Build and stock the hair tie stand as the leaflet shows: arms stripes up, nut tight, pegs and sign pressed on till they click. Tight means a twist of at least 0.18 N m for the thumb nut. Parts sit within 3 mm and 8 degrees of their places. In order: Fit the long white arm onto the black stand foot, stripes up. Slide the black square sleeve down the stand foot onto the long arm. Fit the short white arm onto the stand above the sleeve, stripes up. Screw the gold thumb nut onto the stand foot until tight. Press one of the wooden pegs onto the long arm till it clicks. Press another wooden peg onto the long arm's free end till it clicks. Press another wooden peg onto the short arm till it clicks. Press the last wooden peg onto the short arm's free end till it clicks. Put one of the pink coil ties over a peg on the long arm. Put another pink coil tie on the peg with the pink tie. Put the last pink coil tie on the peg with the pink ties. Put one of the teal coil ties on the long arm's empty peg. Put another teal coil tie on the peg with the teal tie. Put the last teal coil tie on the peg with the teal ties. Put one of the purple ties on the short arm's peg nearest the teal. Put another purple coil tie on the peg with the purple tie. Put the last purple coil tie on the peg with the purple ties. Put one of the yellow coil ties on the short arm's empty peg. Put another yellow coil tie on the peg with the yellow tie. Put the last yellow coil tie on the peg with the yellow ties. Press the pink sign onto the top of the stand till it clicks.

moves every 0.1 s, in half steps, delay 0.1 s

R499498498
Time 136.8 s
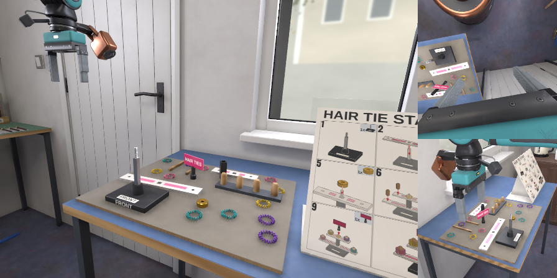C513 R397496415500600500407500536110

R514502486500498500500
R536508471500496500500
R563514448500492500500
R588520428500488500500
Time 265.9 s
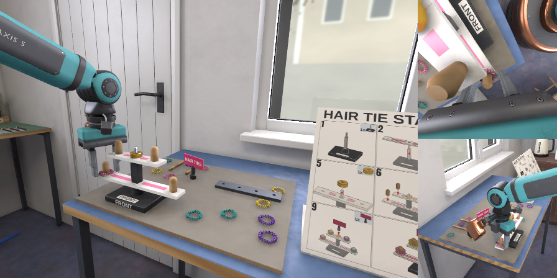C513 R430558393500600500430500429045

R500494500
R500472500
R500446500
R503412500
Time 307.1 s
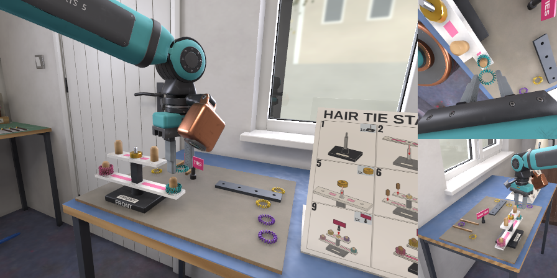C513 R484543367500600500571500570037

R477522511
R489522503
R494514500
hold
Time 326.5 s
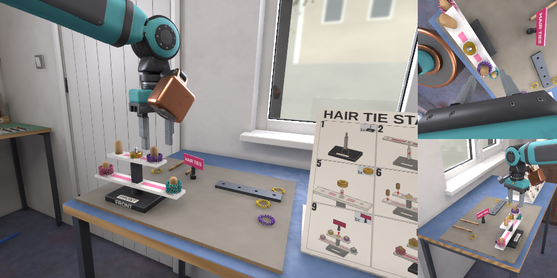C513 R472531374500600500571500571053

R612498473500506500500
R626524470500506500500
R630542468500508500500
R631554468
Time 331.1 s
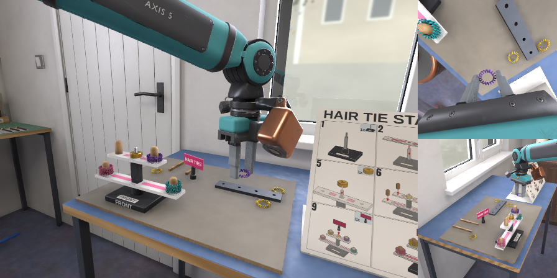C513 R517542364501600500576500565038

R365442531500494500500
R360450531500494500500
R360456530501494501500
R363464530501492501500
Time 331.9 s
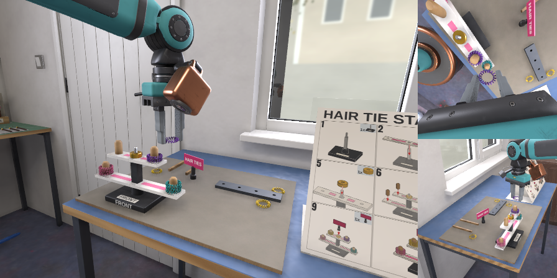C513 R477528373501600500571500570038

R460506509
R479516504500498500500
R492514500
hold
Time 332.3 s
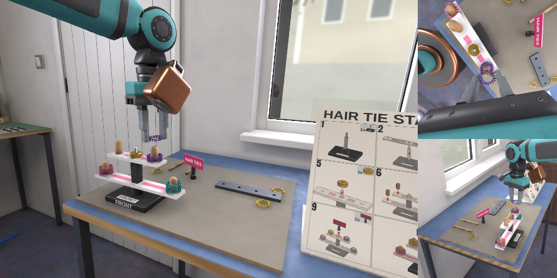C513 R469529375500600500570500571038

R499502499
hold
hold
hold
R497514500
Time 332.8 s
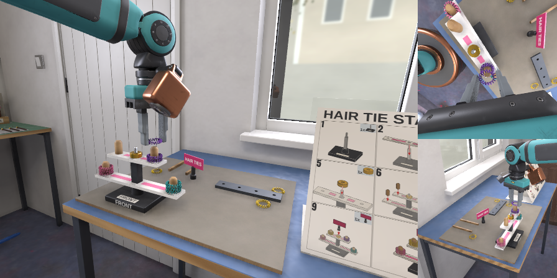C513 R469530375500600500570500571038

R497530500
R497538500
R497534500
R497520500
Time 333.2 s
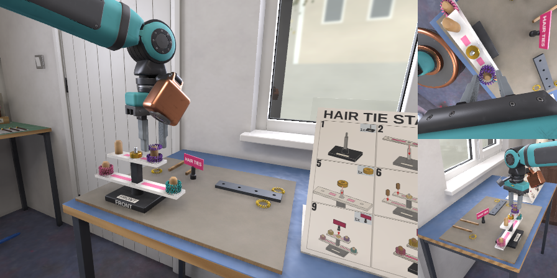C513 R468534375500600500570500571038

hold
R497502497
hold
hold
hold
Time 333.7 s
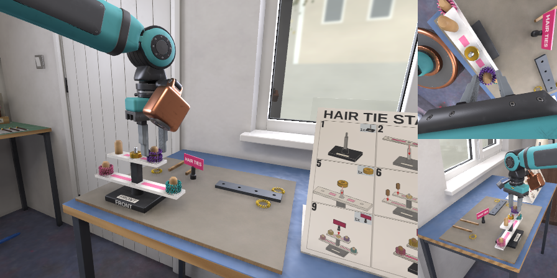C513 R468537375500600500570500571038

R499498499500500500510
R499498499500500500508
hold
hold
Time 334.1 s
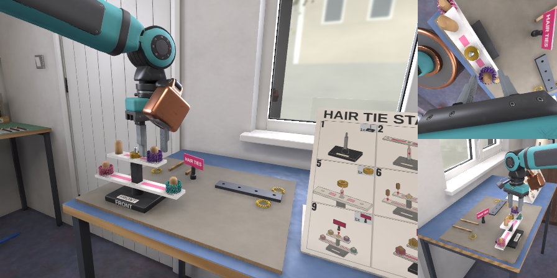C513 R468537375500600500570500571046

R497486503
R496468507
R493454521500500500507
R488450540
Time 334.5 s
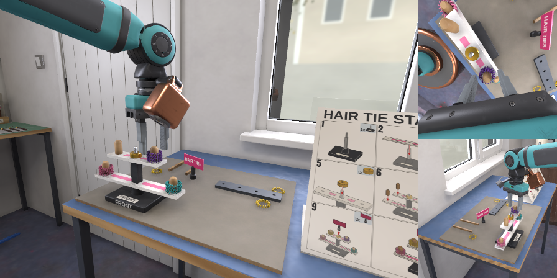C513 R468534376500600500570500571047

R484460566500498500500
R477480593500496500500
R474502613
R470522624500496500500
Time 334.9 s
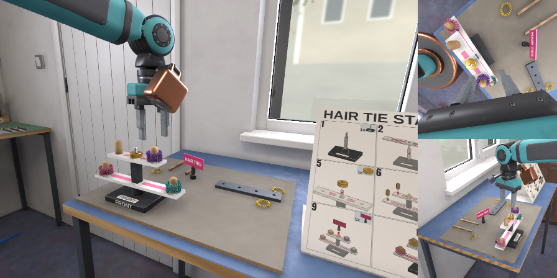C513 R466529386500600499569500572053

R470540624501496501500
R469552621503494500500
R470566617
R472576611503496500500
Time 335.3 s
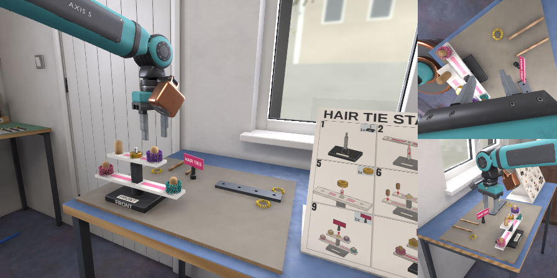C513 R461535406500600499568500574053

R476584601
R479592587500496500500
R481592568
R488586546
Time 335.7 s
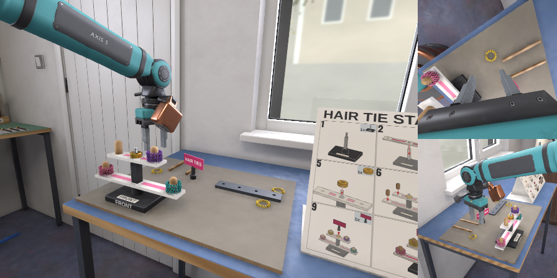C513 R458549422500600499566500575053

R491570526
R496554511503500500500
R497534503
R498518501
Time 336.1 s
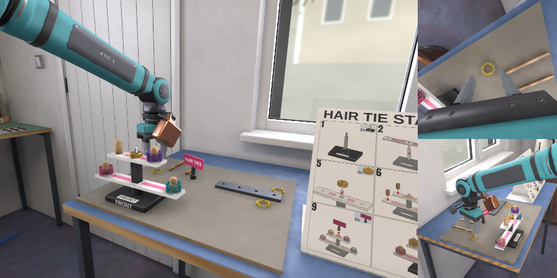C513 R457560426500600500566500575053

hold
hold
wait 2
R498506501
R498516501
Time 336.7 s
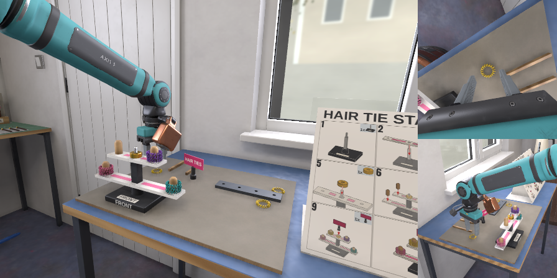C513 R457562427500600500566500575053

R498528501
R498534501
R497532500
R499526498
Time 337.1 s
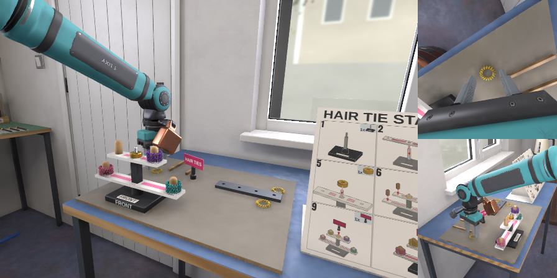C513 R457566427500600500566500575053

R499516498
hold
hold
hold
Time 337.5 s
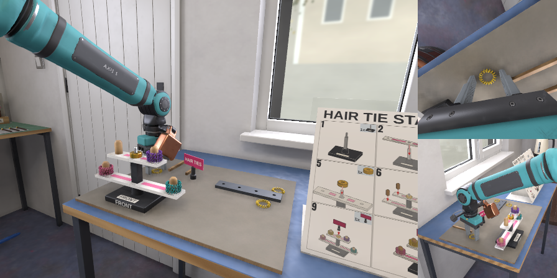C513 R457569427500600500566500575053

hold
R499498498500500500481
hold
hold
hold
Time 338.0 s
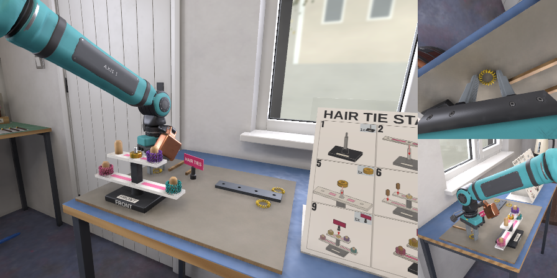C513 R457569427500600500566500575038

R499484498
R499460498500500500495
R499428498
R498398494
R494382484
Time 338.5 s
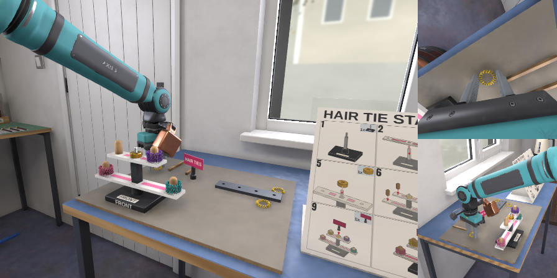C513 R457565427500600500566500575038

R488374468500498500500
R479376449500496500500
R472384429500494500500
R466398411500492500500
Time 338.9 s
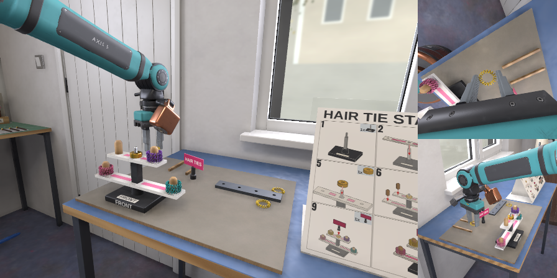C513 R455547423500600500565500576038

R462414396500492500500
R458430387500490500500
R456446384498490501500
R458462388497490500500
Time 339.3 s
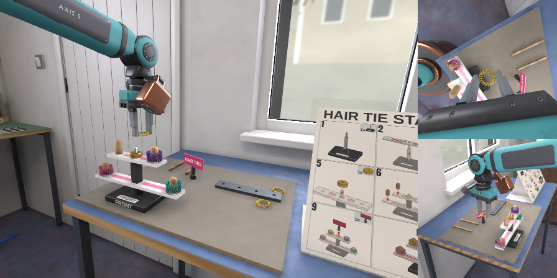C513 R450532408500600501562499578038

R461474399497492500500
R470486418
R477496438500496500500
R485506459
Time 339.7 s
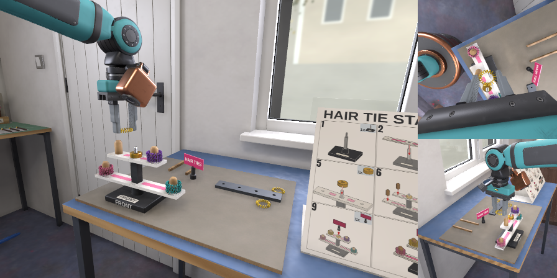C513 R444527392500600500558500581038

R491516477500498500500
R495516489
R497512495
hold
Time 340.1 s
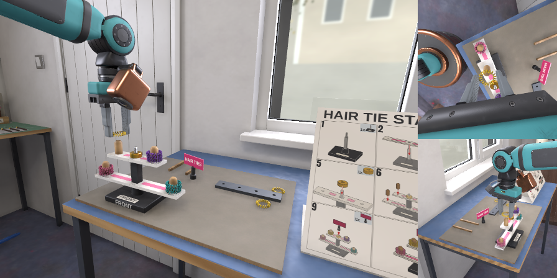C513 R442529387500600500557500582038

hold
hold
R499514498
R499530498
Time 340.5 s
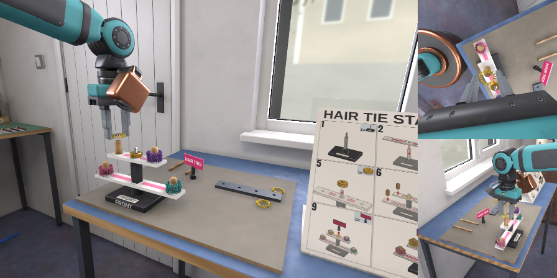C513 R442530387500600500557500582038

R497544500
R497548499
R497544499
R499534498
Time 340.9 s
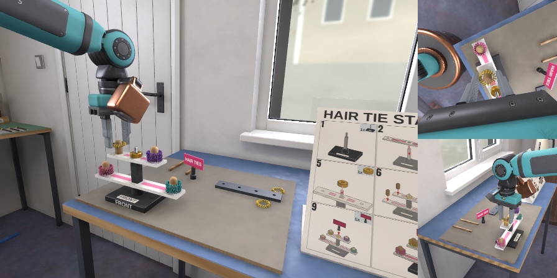C513 R442537387500600500557500582038

R499522498
hold
hold
hold
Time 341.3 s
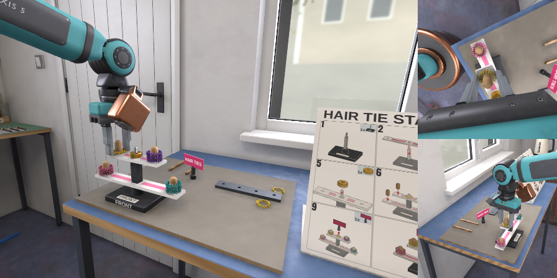C513 R442541387500600500557500582038

hold
R499498498500500500510
R499498498500500500507
hold
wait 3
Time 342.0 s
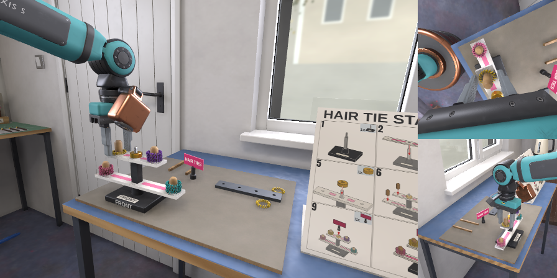C513 R442541387500600500557500582045

R499484498
R499458498
R507434500500496500508
R520420501500492500500
R544426504500482500500
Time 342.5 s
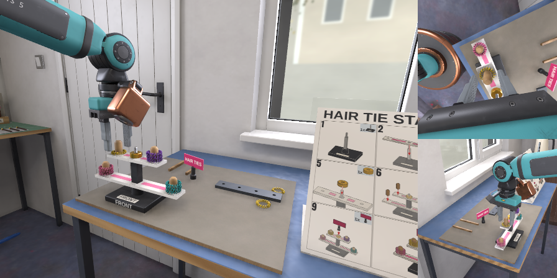C513 R442536387500600500557500582053

R573440504500472500500
R600462507500462500500
R621482508500456500500
R631500509500452500500
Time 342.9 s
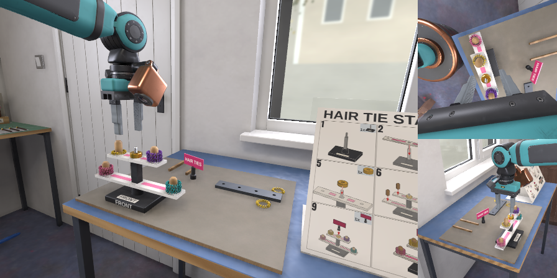C513 R451526388500600500546500589053

R635512509500450500500
R637522508499448498500
R637530508501448498500
R637536509502448498500
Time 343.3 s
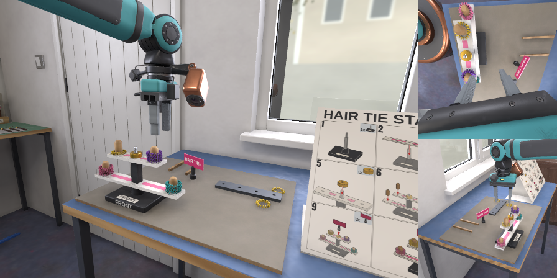C513 R472527390499600500521500598053

R636540509502448498500
R637544508500448498500
R636548510500450498500
R636550510500450498500
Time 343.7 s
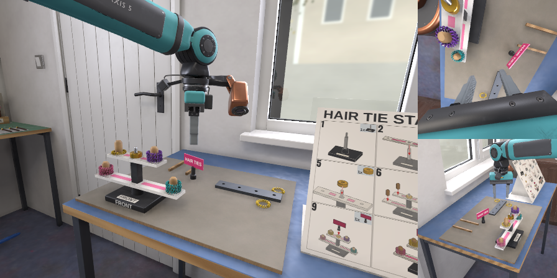C513 R494533391499600500492500600053

R636552511500450498500
R635554510500448498500
R635556509501448498500
R636560509501448498500
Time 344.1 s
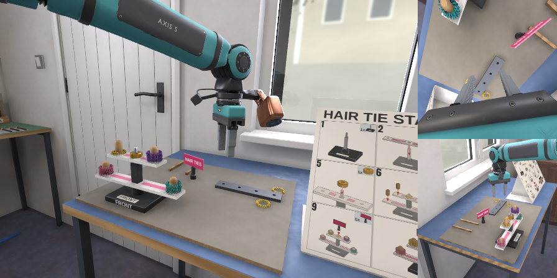C513 R516542393499600500465500594053

R634560510501448498500
R628560509501452498500
R619556508501456498500
R600548508501462498500
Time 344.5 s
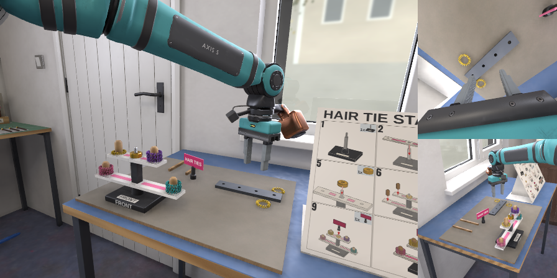C513 R537551395499600500440500580053

R580540505501470498500
R554532504500478500500
R530528502
R513522499
